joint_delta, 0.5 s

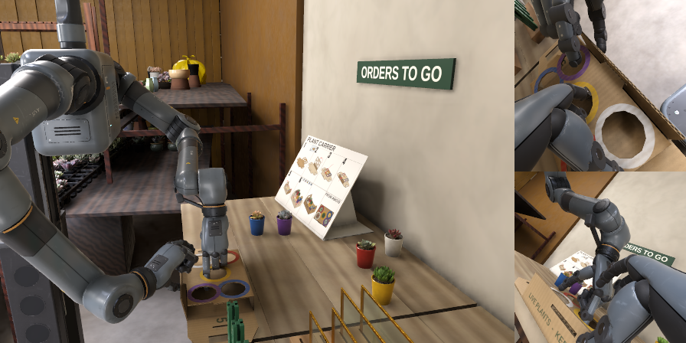R joints -30 77 -47 109 33 56 -1, 291 -267 82, 53 55 -64, 47 43 77, 48, tips 19 1 123, 27 89 124, 6 44 75, -13 40 67. L joints 55 5 -88 85 53 -65 1, 357 -172 36, 3 40 -92, 5 92 40, 70, tips 18 2 124, 31 -124 114, 6 -44 75, -13 -41 67. Torso joints 803. Base. Camera 286 -1101 540, 20 94 -26, 98 -21 -1

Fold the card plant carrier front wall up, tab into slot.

R493488489479484526490493t490507499i500500500m500500500r500500500 L507476485473506481498499t500501500i500503502m500500499r500500500 B500500500
